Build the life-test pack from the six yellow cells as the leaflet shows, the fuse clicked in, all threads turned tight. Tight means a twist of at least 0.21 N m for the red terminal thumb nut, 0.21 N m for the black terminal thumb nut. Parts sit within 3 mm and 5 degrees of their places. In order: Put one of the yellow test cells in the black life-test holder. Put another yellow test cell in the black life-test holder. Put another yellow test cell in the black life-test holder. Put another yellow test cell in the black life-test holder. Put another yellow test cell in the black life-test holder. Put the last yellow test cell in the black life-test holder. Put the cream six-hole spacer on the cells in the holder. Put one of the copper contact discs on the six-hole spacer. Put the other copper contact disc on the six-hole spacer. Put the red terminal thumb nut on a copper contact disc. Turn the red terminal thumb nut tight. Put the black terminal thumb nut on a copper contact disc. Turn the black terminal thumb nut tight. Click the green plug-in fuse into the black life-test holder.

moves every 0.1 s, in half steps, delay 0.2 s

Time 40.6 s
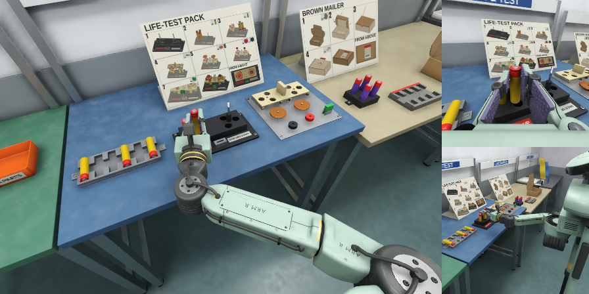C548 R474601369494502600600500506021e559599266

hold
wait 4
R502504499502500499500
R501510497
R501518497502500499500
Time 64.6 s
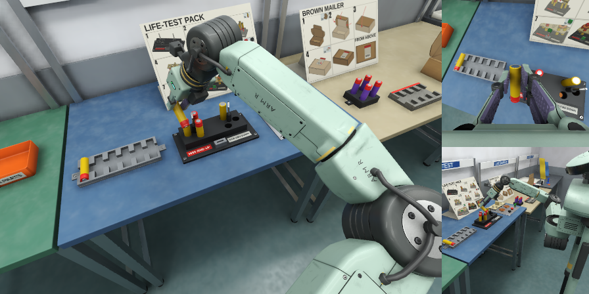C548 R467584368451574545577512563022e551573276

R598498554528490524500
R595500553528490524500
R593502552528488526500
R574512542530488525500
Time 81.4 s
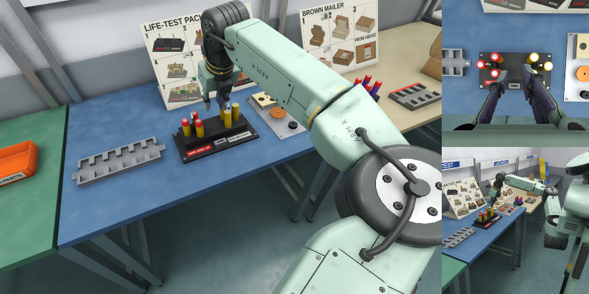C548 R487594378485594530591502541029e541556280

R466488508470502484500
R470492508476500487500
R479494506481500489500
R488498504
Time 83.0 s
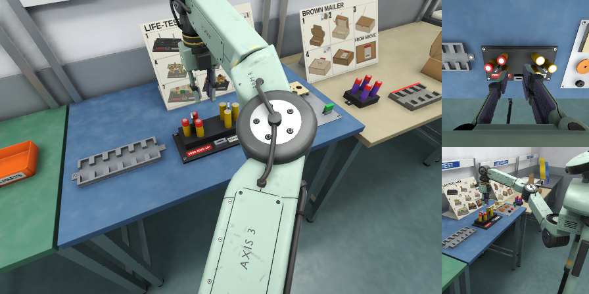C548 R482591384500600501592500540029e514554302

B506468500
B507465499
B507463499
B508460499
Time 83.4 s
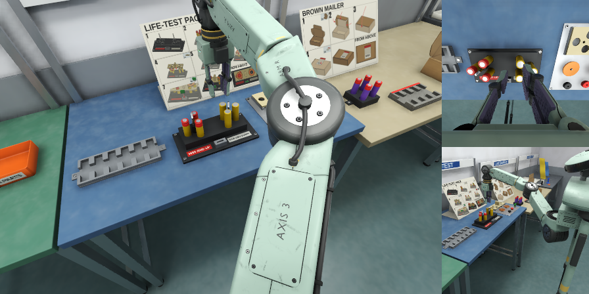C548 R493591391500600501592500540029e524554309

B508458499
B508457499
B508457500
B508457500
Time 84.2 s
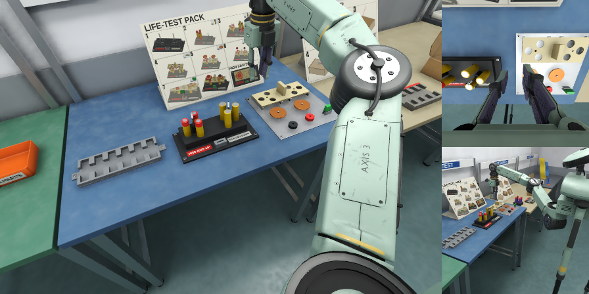C548 R524591412500600500592500539029e555554329

B507463499
B506467500
B506470500
B506473500
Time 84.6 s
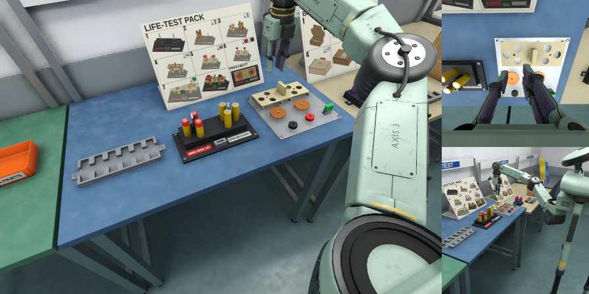C548 R539592422499600500592500539029e569554339

B505477499
B503482499
B502486500
B501491500
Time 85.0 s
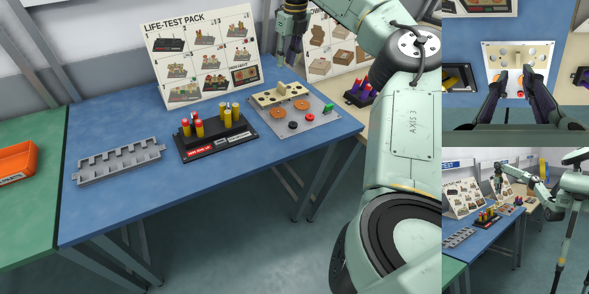C548 R548592428499600500592500539029e579554346

hold
hold
hold
hold
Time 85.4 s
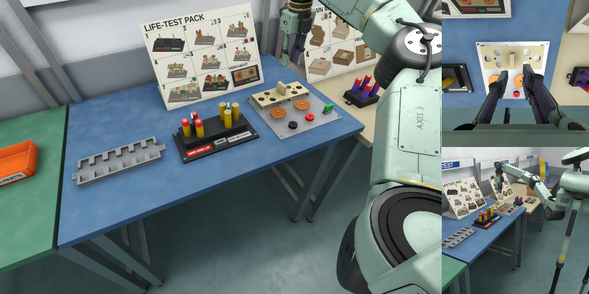C548 R551591430499600500592500539029e583554348

hold
R497518499
R493538499
R492556502
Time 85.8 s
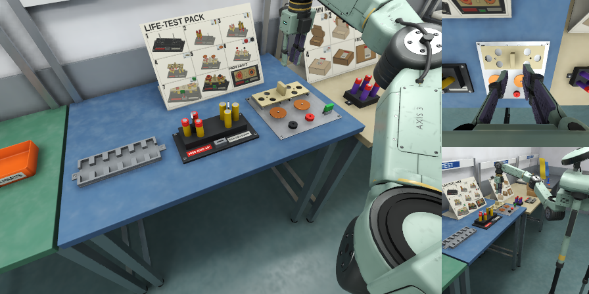C548 R551592430500600501592500539029e583554348

R492560502500498500500
R493556499
R493544499
R496524500
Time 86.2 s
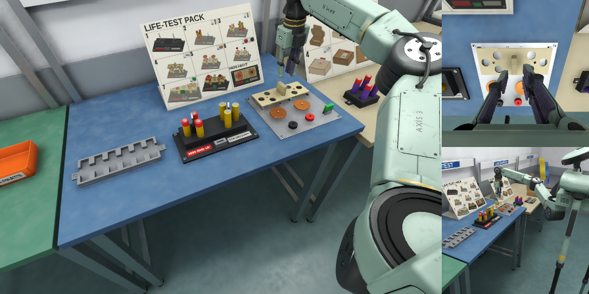C548 R549603430500600500592500539029e586558349

hold
hold
hold
hold
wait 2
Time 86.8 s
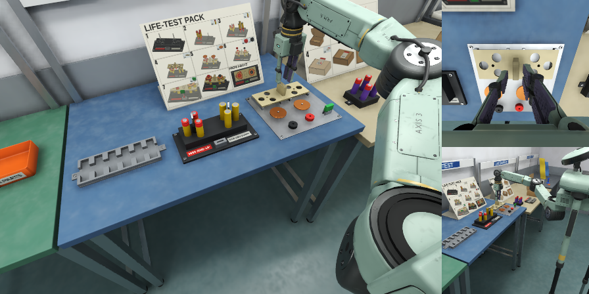C548 R548608430500600501592500540029e588561349

R500510500
R501522502
R501530502497500499500
R501532502
R498532501
R500528500
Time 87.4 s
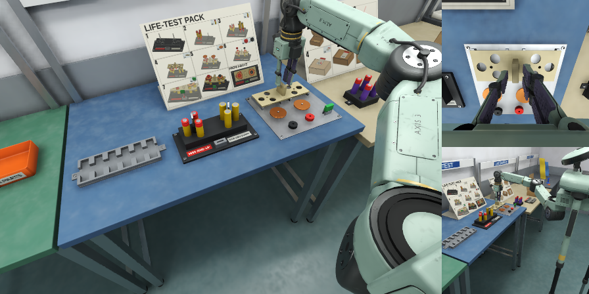C548 R548611430500600500592500540029e588562350

R500522500
R500514500
R500508500
hold
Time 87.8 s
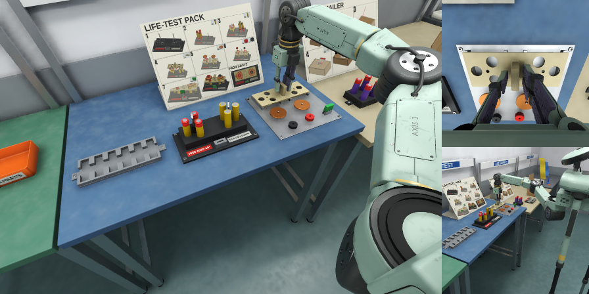C548 R548618430500600499592500540029e589565350

hold
R500498500500500500472
hold
R500500500
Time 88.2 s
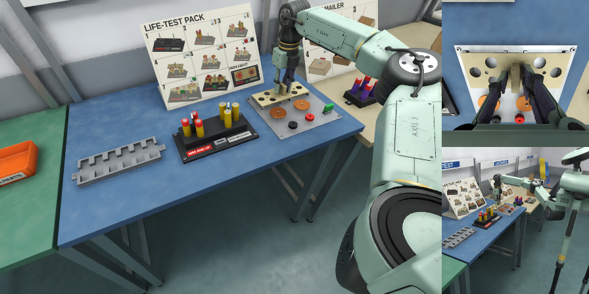C548 R548619430500600499592500540029e589565350

hold
hold
hold
hold
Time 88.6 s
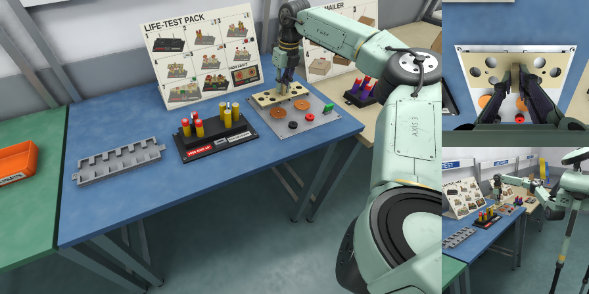C548 R548619430500600499592500540014e589565350

hold
hold
hold
R494486496
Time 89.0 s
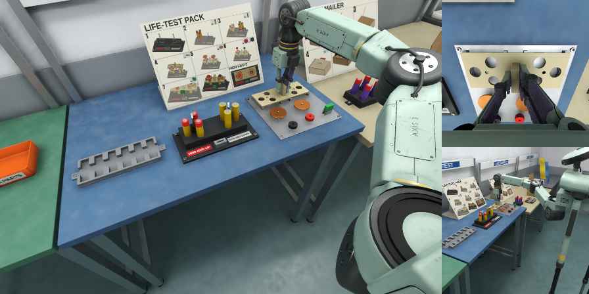C548 R548619430500600499592500540014e589565350

R486470489
R472452480
R461440470
R450432462
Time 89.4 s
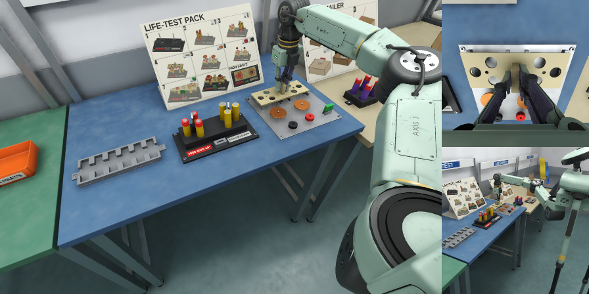C548 R547616429500600499592500540014e589564350

R443430457
R438432455
R435440454
R431452450
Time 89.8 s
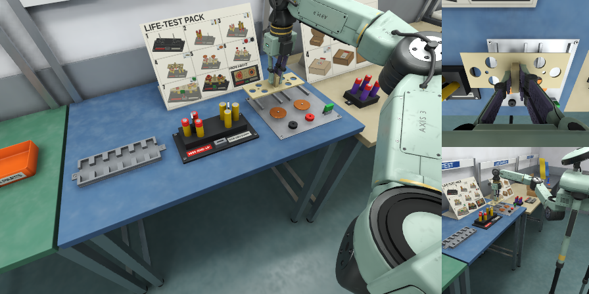C548 R537602422500600500592500540014e587556348

R426466445
R425482443
R420494441
R418498438e478500509
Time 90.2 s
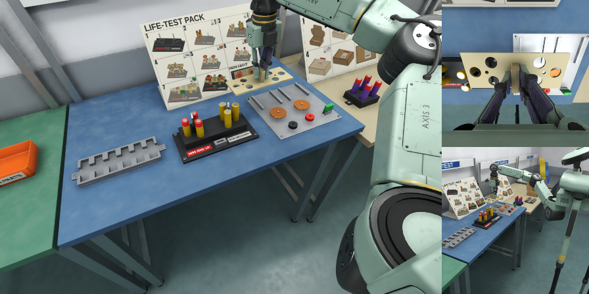C548 R522592411500600500592500539014e582549346

R415498437e474512515
R416498439e466506512
R419498440e461496508
R428500444
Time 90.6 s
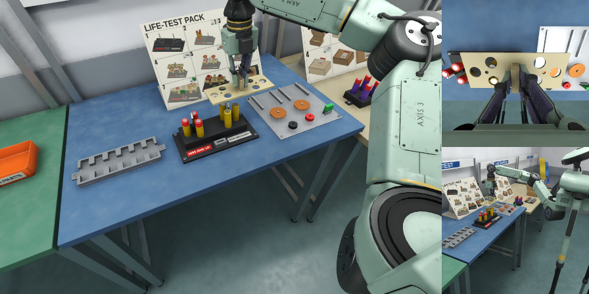C548 R507591399500600500592500540014e577549348

R437502453
R455508467
R469508477
R486506489
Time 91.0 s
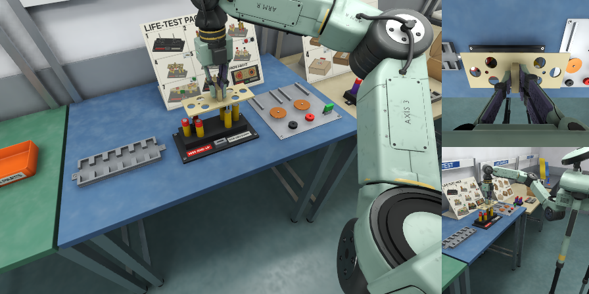C548 R489591386500600500592500539014e569548350

hold
R500500500
R500498500
hold
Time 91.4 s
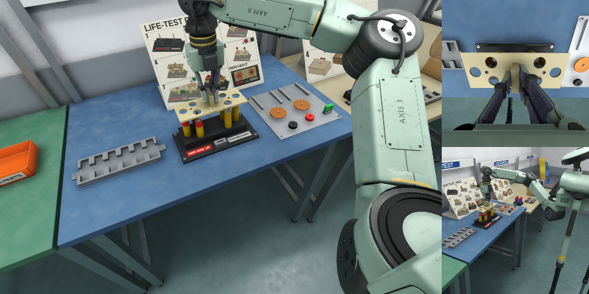C548 R485592383500600499592500540014e567548350

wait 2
R500502500
R498508501
R498514501
R498516501
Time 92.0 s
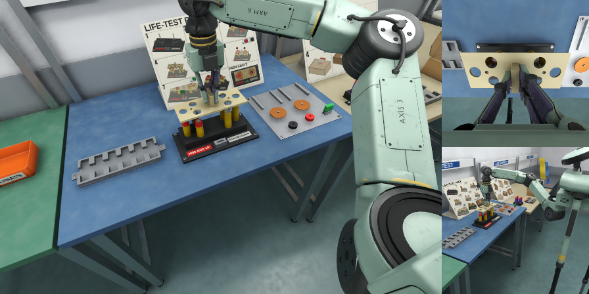C548 R484593383500600499592500540014e567548350

R500520500
R500526500
R500528500
R500528500
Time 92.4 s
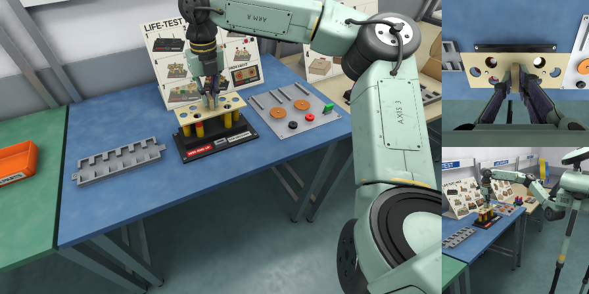C548 R484597383500600499592500539014e567549351

R500526500
R500526500
R500522500
R500516500
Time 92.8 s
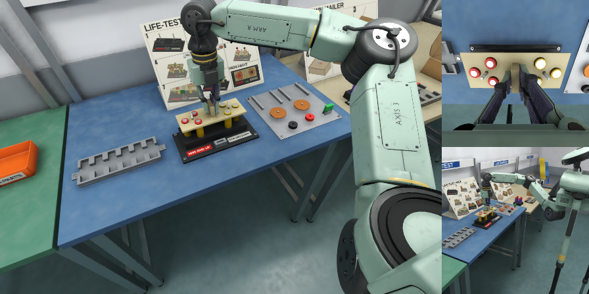C548 R484602383500600499592500540014e568552352

R500508500
hold
hold
R500500500500500500513
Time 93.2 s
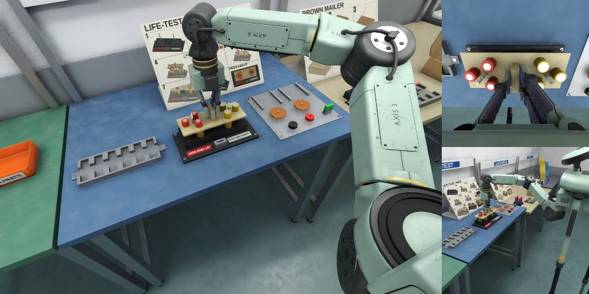C548 R484606383500600499592500540014e569554352

hold
hold
hold
hold
hold
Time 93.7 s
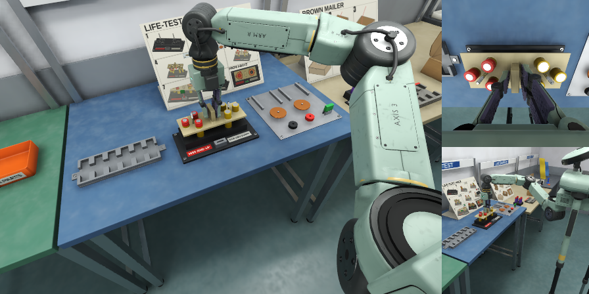C548 R484606383500600499592500540026e569554352

R500480500
R500458500500498500500
R504438500500494500500
R513434503500492500540
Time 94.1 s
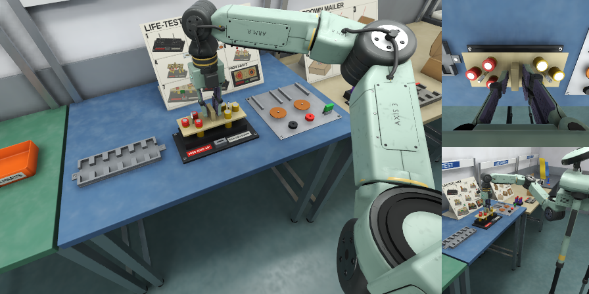C548 R484603383500600499592500540027e569553352

R529438510500488500540
R549450518500484500540
R573468526500482500540
R588488530500480500535
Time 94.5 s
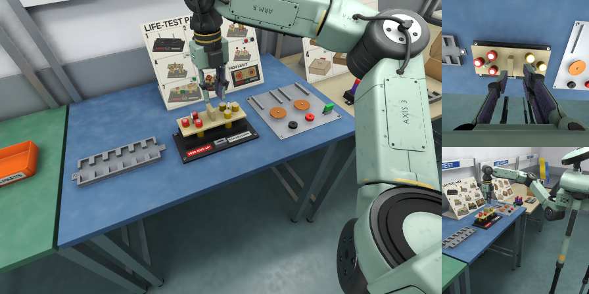C548 R487591384500600499589500545031e569548350

R596506533500478500500
R595520534500478500500
R591536531499480498500
R586550529499480498500
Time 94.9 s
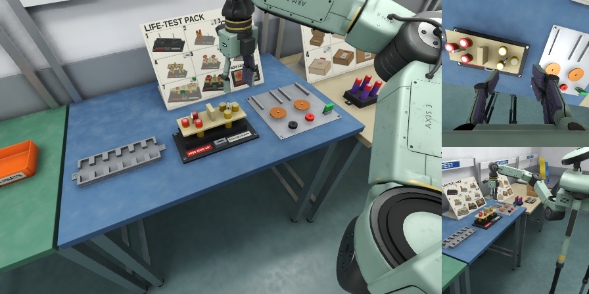C548 R508588391499600500580501560068e581549347

R580564527500480500500
R575568525500480500500
R575570525502480499500
R567564523502482499500
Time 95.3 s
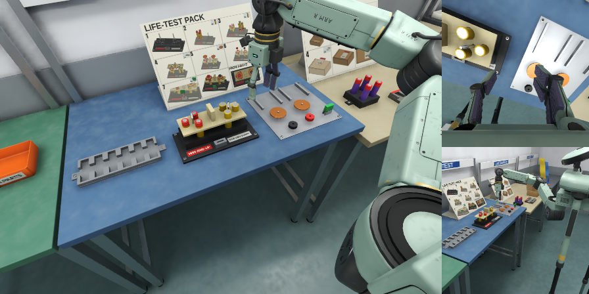C548 R524598397499600500572501570073e595556344

R556554519500486500500
R542540513500490500500
R524522508500494500500
R508508503
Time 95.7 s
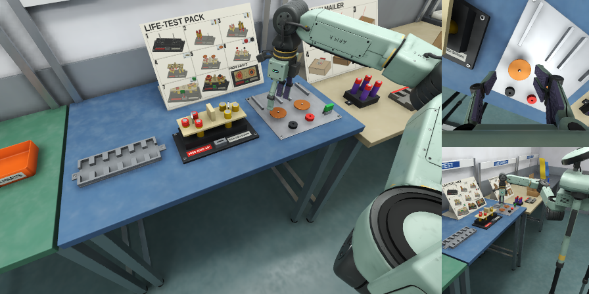C548 R538611401499600500562500579073e604565341

hold
hold
hold
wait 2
R499510498
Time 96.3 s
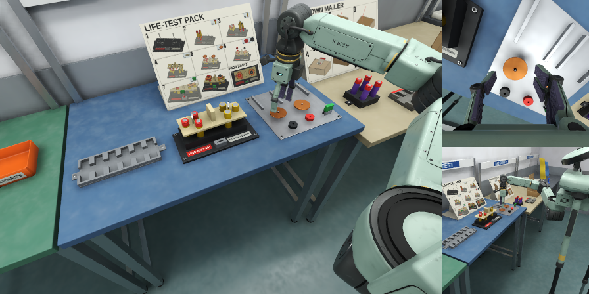C548 R541614402499600500559500580073e606567340

R499522498501498497500
R500530500
R500530500
R500526500
R500520500
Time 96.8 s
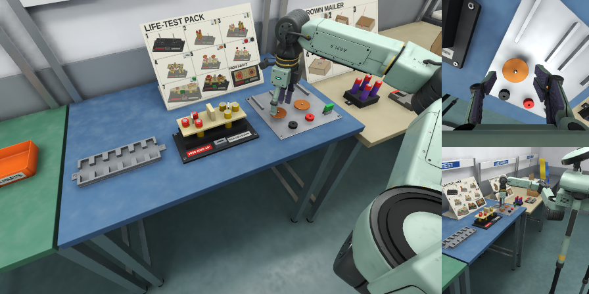C548 R541618402501600500559499581073e606568341

hold
hold
R500500500
R500500500500500500478
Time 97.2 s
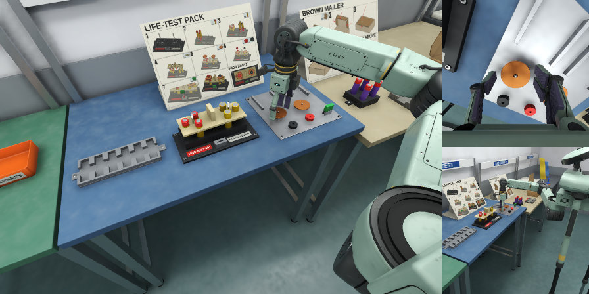C548 R541622402501600500559500581073e607570341

hold
hold
hold
hold
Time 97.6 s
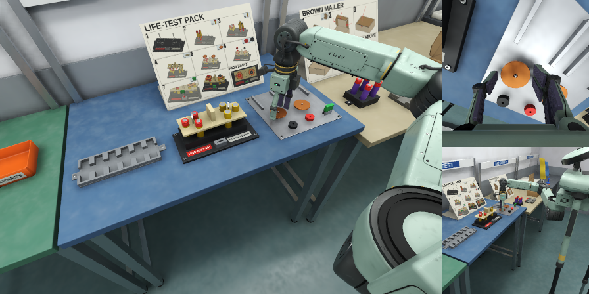C548 R541622402501600500559499581068e607570341

hold
hold
R500500500500500500493
hold
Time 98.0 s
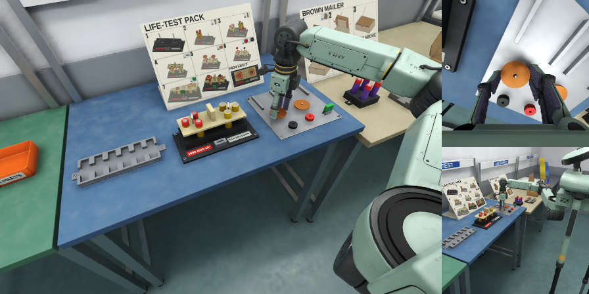C548 R541622402501600500559499581056e607570341

hold
hold
R500500500500500500504
hold
hold
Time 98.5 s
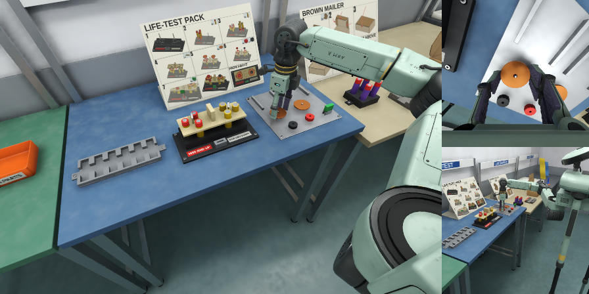C548 R541622402501600500559499581056e607570341

R494486496500496500500
R486470494500492500500
R470452488500486500500
R456442484500480500500
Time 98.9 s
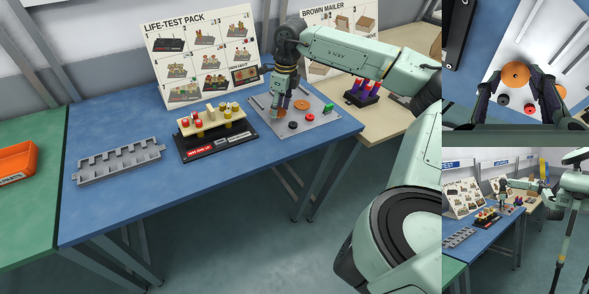C548 R541621402501600500557499582056e607570341

R446436482500472500500
R438432479498468501500
R430432476498466501500
R430440476500466500500
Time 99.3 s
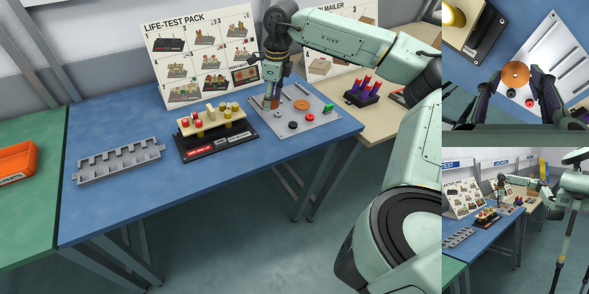C548 R531608398501600500542499591056e601564343

R427452474500464500500
R421466470500464500500
R413480469500466500500
R408492467500466500500
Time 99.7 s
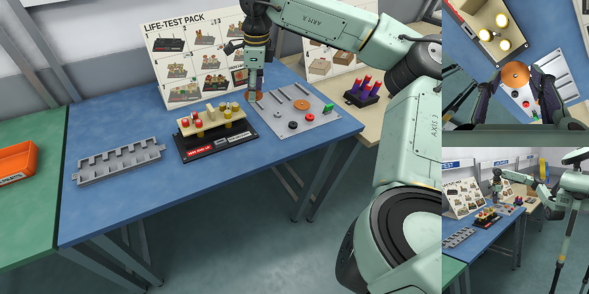C548 R515596393501600500517500599056e591558347

R405498466499464503500
R407500466499464503500
R407498466500466500500
R408498467500466500500
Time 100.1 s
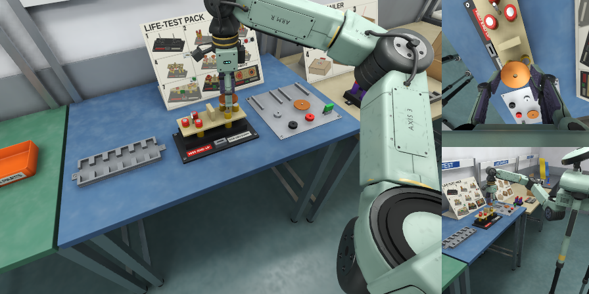C548 R495595386500600500491500600056e577557352

R414502471501468502500
R432506475501474502500
R451506482501482502500
R468508489500488500500
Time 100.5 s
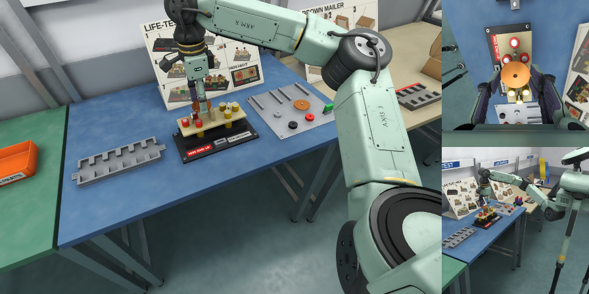C548 R478595380501600500469500595056e561557355

R484506495
hold
hold
hold
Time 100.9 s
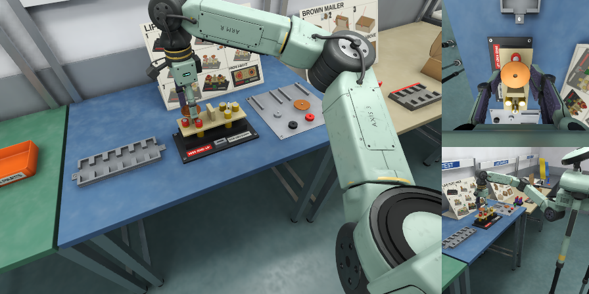C548 R470596377501600500460500592056e555558356

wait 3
R500502500499500503500
R501506502
R501512502
R500516500
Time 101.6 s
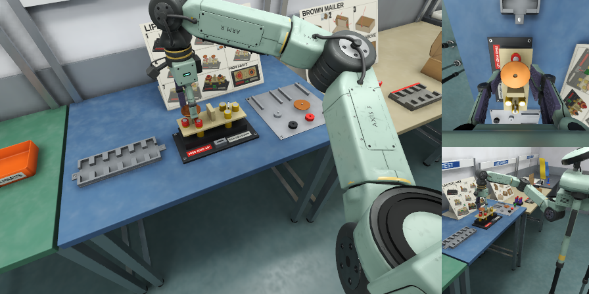C548 R470596377500600500460500592056e555558356

R500520500
R500520500
R500518500498500501500
R500514500
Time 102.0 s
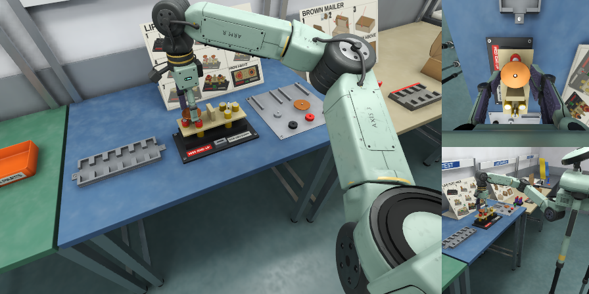C548 R470600377499600500460500592056e556560356

R501508502
hold
R500502500
hold
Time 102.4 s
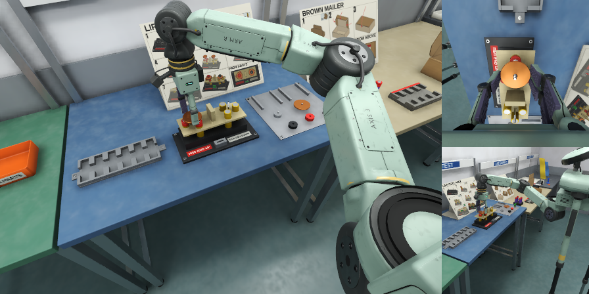C548 R470603377499600499460500592056e557562357

R500502500500500500510
R500502500500500500507
hold
hold
hold
